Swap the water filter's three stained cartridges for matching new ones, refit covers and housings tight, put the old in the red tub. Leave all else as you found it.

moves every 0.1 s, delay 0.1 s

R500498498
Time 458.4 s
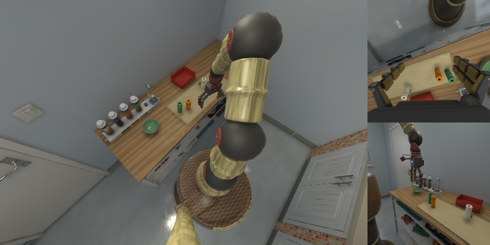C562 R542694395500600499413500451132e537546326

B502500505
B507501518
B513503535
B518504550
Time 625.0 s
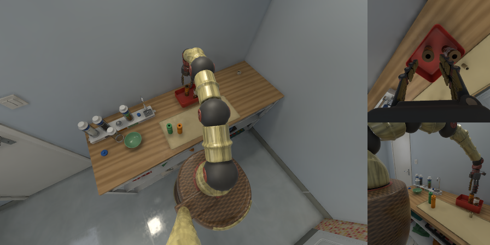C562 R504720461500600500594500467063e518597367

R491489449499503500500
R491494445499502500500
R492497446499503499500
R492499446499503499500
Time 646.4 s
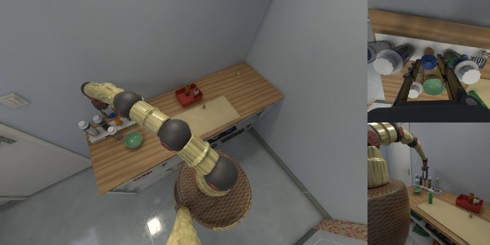C562 R364718383500600500577500564048e446610328

R502500499500500500514
hold
hold
hold
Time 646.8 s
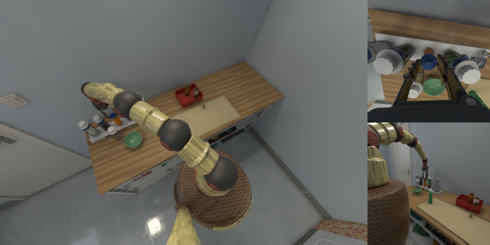C562 R364719383500600500577500564050e446610328

R502497499500500500500
hold
hold
hold
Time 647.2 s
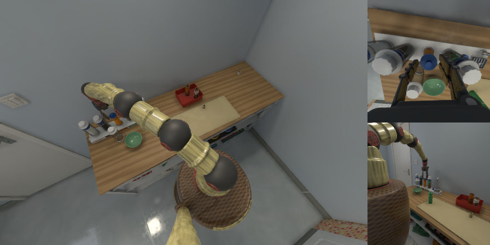C562 R364719383501600500577499564062e446610328

hold
R502493499
R502488499
R502481499500499500500
R503476498
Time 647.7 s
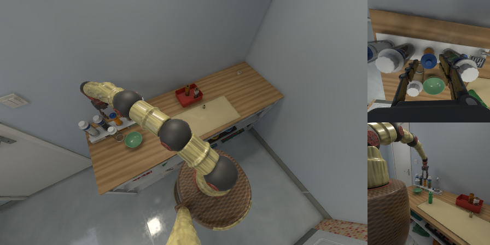C562 R364715383501600500577499564062e447607328

R504475494500498500500
R505478487500497500500
R507482474500496500500
R508487463500495500500
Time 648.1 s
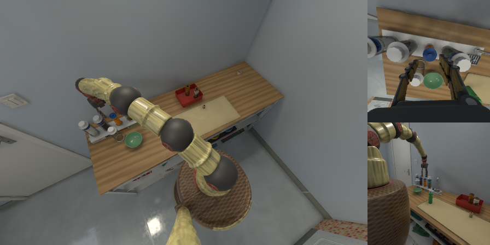C562 R365706377500600500574499567062e449597324

R508494456500493500500
R507501455500493500500
R506504461499494500500
R506504470499495500500
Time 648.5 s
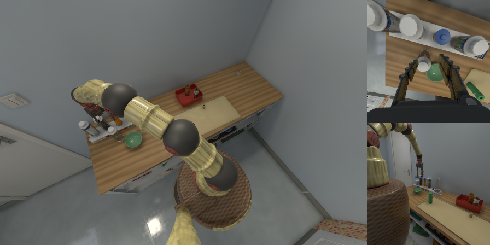C562 R368706359500600501567499574062e450586315

R505502480500496500500
R504500488
hold
R502498498
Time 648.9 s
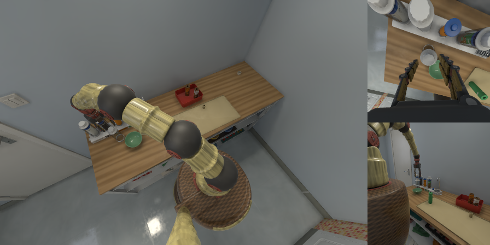C562 R369708353500600501564499576062e450584312

hold
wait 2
R503502499
R503507499
R503514499
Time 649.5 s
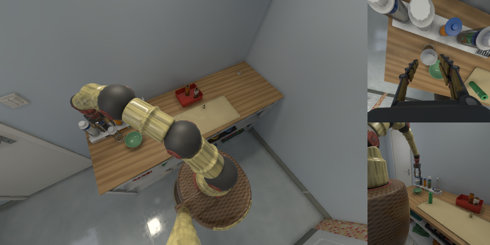C562 R369709353500600501565499576062e450585312

R503518499
R503516499
R501509500500500500500
R501502500
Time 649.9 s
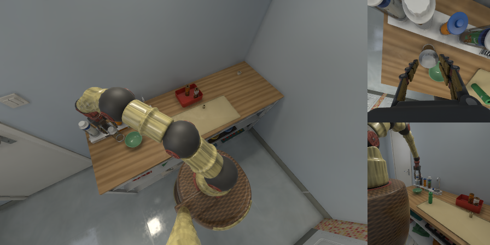C562 R370716353500600501565499576062e449589313

hold
hold
R502498499500500500460
R502498499500500500460
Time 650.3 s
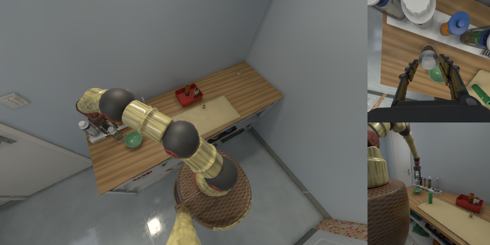C562 R369717353501600500565499576062e448589313

R502498499500500500460
hold
R501498500500500500460
R501498500500500501460
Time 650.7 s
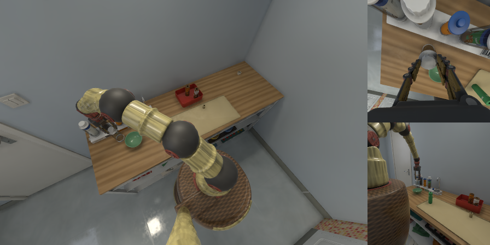C562 R369717353501600500565499576040e448589313

R502498500500500501460
R502498499
hold
hold
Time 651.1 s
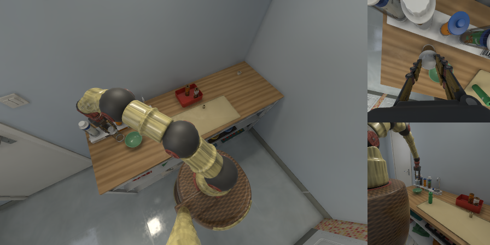C562 R369717353500600501565499576040e448589313

hold
hold
R502493499
R502488499
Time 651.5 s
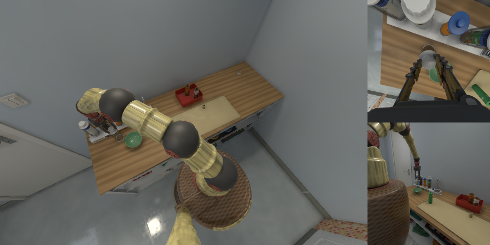C562 R370717353500600500565499576039e449588313

R501478500
R501470500
R501459500500499500500
R502453500
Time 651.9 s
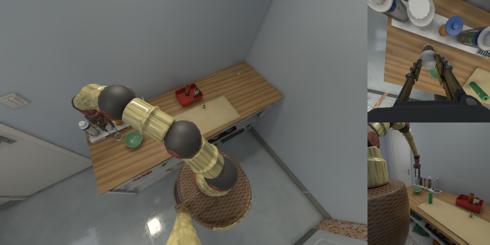C562 R370705353500600500564500577039e452582311

R500449504
R500448507500501500500
R499449512
R499451518500502500500
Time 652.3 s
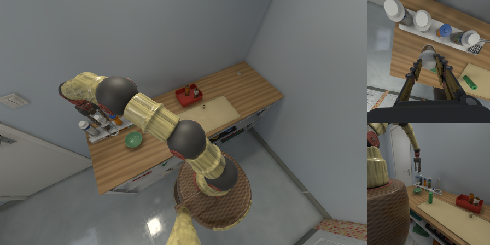C562 R369683356500600501565500576039e456573311

R499457525500503499500
R499464531500504500500
R497476536500504500500
R496487538500504500500
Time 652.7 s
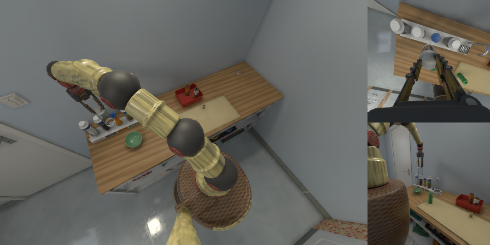C562 R367668369501600500569499573039e456575317

R495498534500503500500
R496503527501503501500
R498504517
R501502509
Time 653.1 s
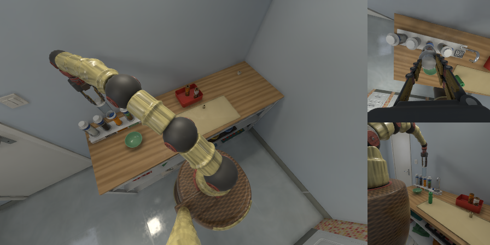C562 R364670381501600500572500570039e453585323

R503500503
hold
hold
hold
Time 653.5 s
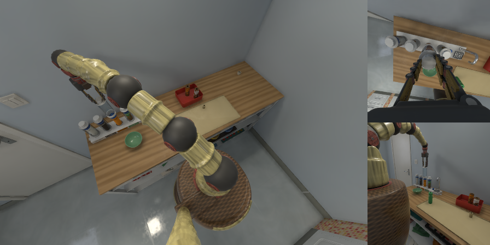C562 R364670382500600501572499570039e452586324

hold
R502498499
R502500499
R502503499
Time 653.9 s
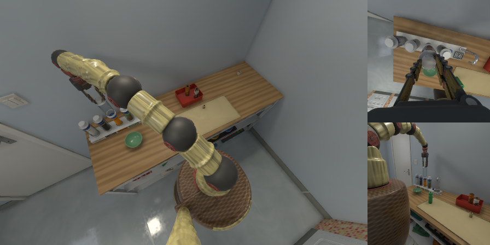C562 R364671383500600501572499570039e452587324

R503510499
R503519499
R502528499
R502535499
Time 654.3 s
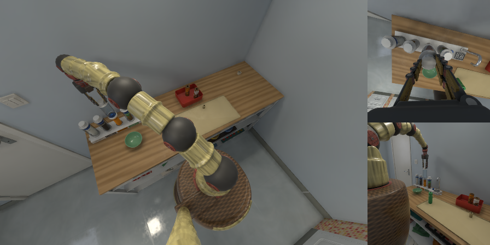C562 R364679383501600500572499570039e451590325

R502539499
R503541499
R502537499
R502530499
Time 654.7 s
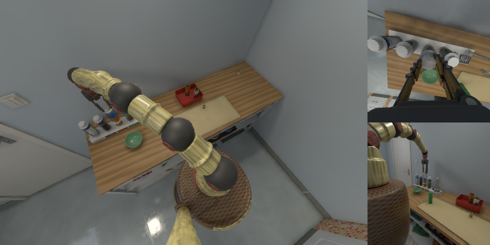C562 R364698383501600500572499570039e449597326

R503522498
R503512498
R502506499
R502503499
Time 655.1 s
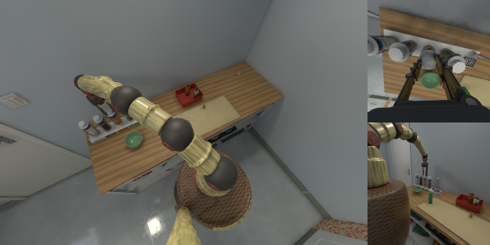C562 R364705382500600501572499570039e448601327

R502501499500506500500
R502499500500515500500
R502499500500523500500
R502499500500528500500
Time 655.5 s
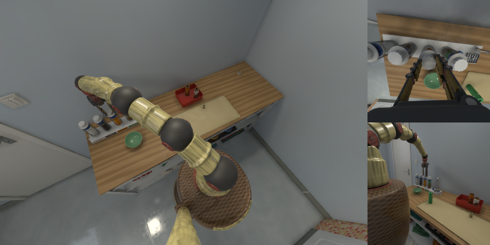C562 R364706383500600500584499554039e448602327

R502499500500524500500
R502499499500512500500
hold
hold
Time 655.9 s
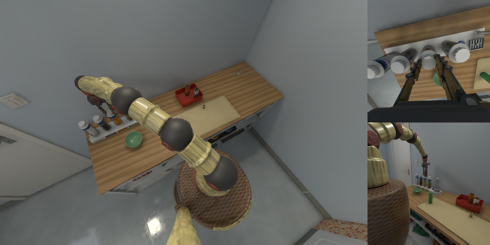C562 R364706383501600500594499535039e448602327

R502499500500523500500
R502499500499547500500
R502499499499555500500
R502498499500555500500
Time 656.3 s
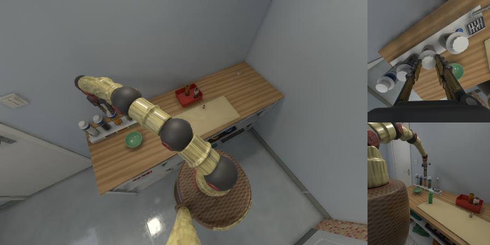C562 R364706383501600500598499481039e447603328

R502498499500556500500
R502498499500556501500
R502498499500555501500
R502498499500555501500
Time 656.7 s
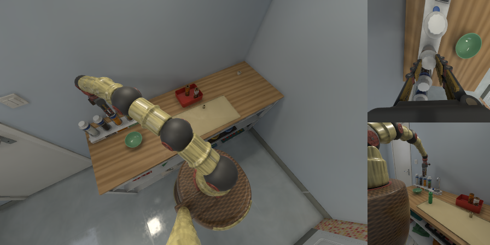C562 R364706382501600500551499414039e448602327

R502498498500555501500
R502498498500555501500
R502498498500555501500
R502498498500555501500
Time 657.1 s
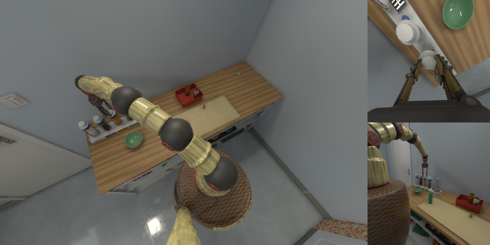C562 R364706382500600500471500404039e448602327

R502498498500555501500
R502498498500556501500
R502498498499556500500
R502498498499555501500
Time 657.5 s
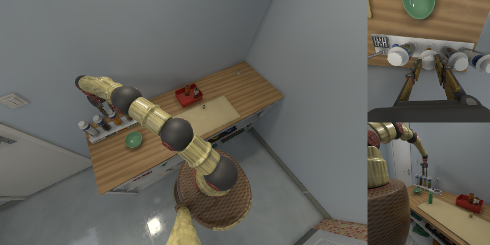C562 R364706383500600500409500458039e448602327

R502498497500555501500
R501498497500555501500
R501498497500555501500
R501498498500555501500
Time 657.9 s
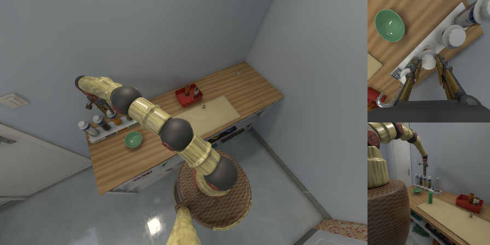C562 R364706382500600501408500539039e448602327

R501498498500555501500
R501498498500555501500
R501498498500555501500
R501498498500555501500
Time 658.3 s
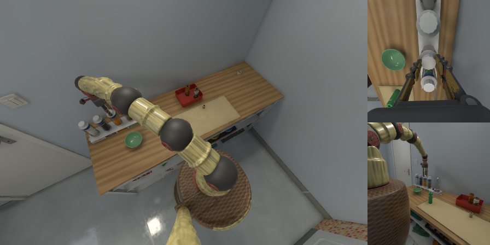C562 R364707382501600500467500594039e447602327

R501498498500556501500
R501498498500552501512
R501498498500532501500
hold
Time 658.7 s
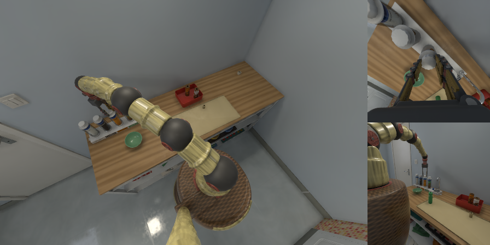C562 R364707382501600500535500594039e447602327

hold
R501497499501500501500
R502497500
R503497500500496500500
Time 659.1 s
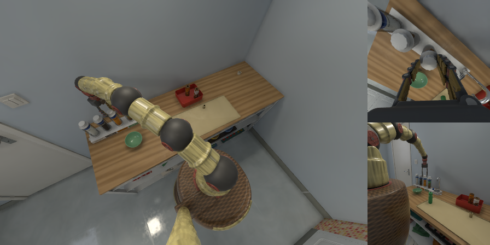C562 R364707382500600501536499593051e448602327

R503498500500476500500
R502498499500456500500
R502498499500447500500
R502498499500445500500
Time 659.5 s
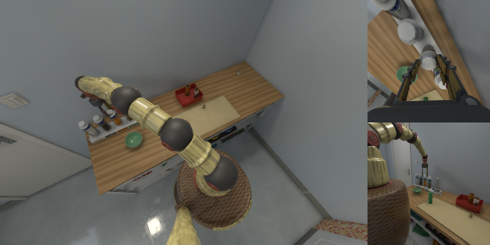C562 R364707382500600501482500598051e448602327

R503498499500445500500
R503497499500445500500
R502497499500445500500
R502498499500445500500
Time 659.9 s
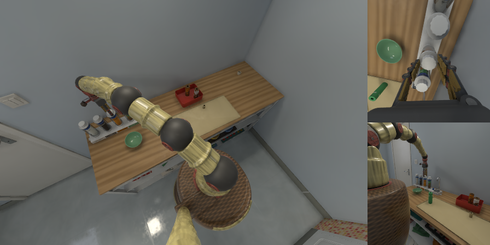C562 R364706382500600500415500553051e448602327

R502498499500444500500
R502498499500444500500
R502498499500445500500
R502498499500445500500
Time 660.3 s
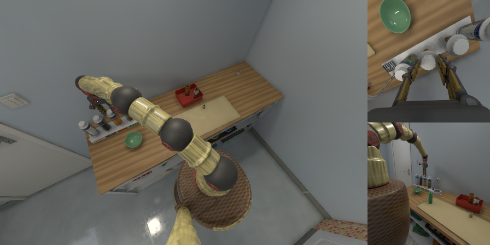C562 R364707382500600500404500472051e448602327

R502497499500445501500
R502498499500445501500
R503498499501445500500
R503498499501445500500
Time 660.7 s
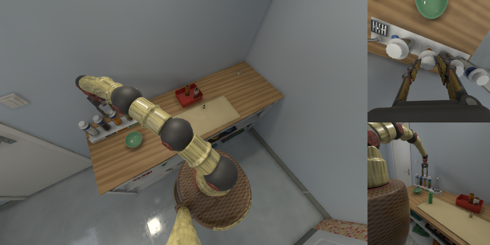C562 R364707382500600499456499410051e448602327

R502498499500445500500
R502498499500445500500
R502498500501445500500
R502498499501445500500
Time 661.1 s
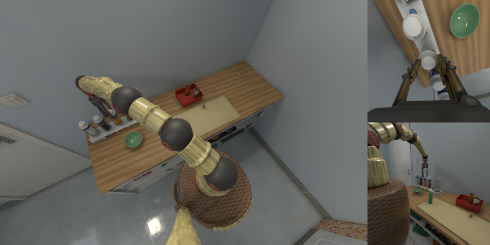C562 R364707382500600500537499407051e448602327

R502498498500445500500
R502498499500445500500
R502498500500445500500
R502498499500444500500
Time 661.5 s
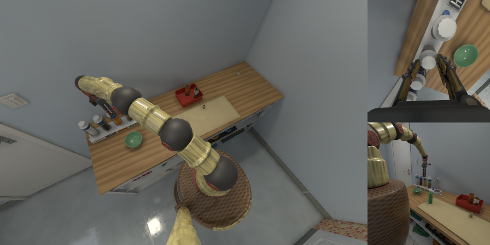C562 R364707382501600500594499465051e447603327

R502498499500444500500
R502497499500445501500
R502497499500445501500
R503497499501449500500
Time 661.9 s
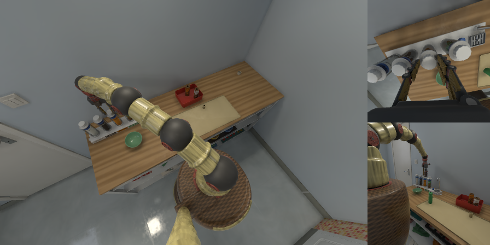C562 R364706382500600500589500547051e448602327

R503498499501468500500
R502498499500489500500
hold
R502498499500500500476
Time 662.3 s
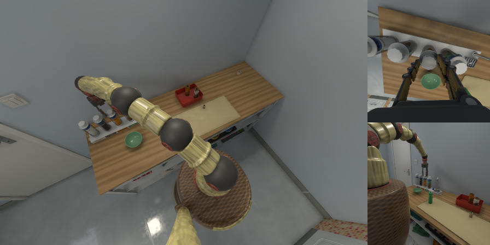C562 R364707382501600500572499570051e448602327

hold
hold
hold
hold
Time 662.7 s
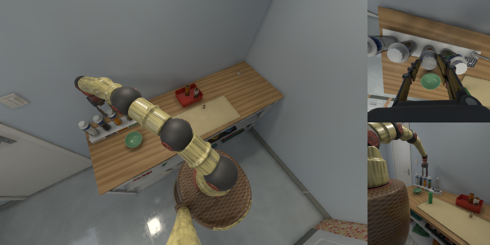C562 R364707382501600501572499570045e448602327

hold
hold
hold
hold
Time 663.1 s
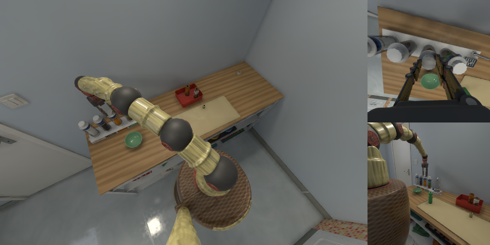C562 R364707382501600501572499570040e447602327

hold
hold
hold
R501498499500524501500
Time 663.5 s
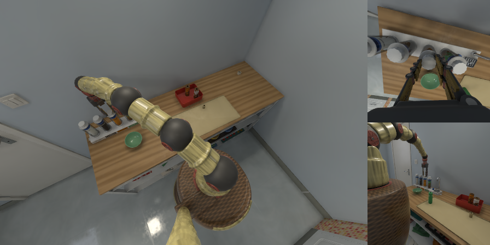C562 R364707382501600501572499570039e447602327

R501498499500547501500
R501498499500555501500
R502498499500555501500
R502498499500556501500
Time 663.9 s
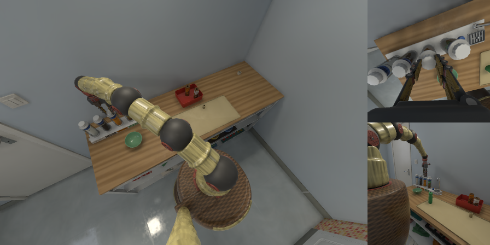C562 R364707382501600500600499502039e447602327

R502498499500556501500
R502498498500555501500
R502498498500555501500
R502498498500555501500
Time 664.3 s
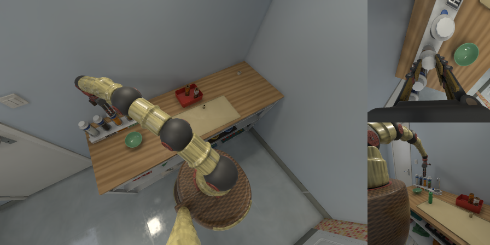C562 R364707382501600500568499427039e448603327

R502498498500555501500
R502498498500556501500
R502498498500556501500
R502498498500555501500
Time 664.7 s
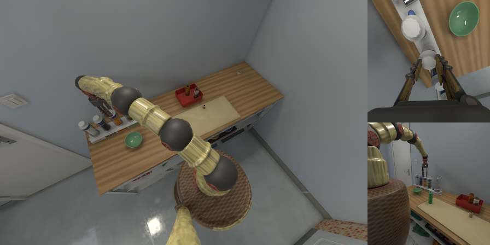C562 R364707382501600499491499400039e448603327

R502498498500555501500
R502498498500555501500
R502498498500555500500
R501498498500555500500
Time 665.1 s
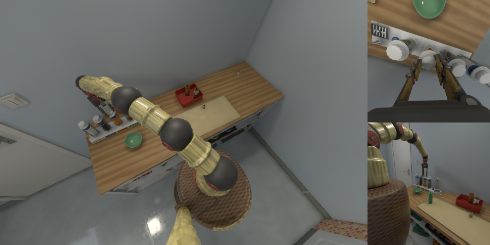C562 R364707382500600499420500440039e448602327

R501498498500555500500
R501498498500555500500
R501498498500555500500
R501498498500556500500
